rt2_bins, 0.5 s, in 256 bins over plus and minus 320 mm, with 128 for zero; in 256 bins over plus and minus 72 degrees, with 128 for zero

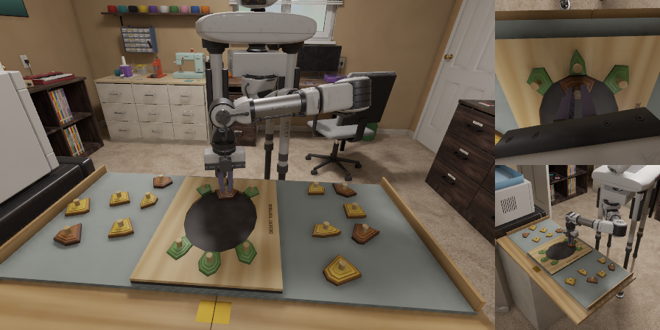R 551 -158 48, 0 1 -100, 2 100 1, 13. Base. Camera 1147 -193 449, -86 14 -48, 16 99 1

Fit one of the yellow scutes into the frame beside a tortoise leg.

0 128 128 130 128 128 128 189 128 128 128
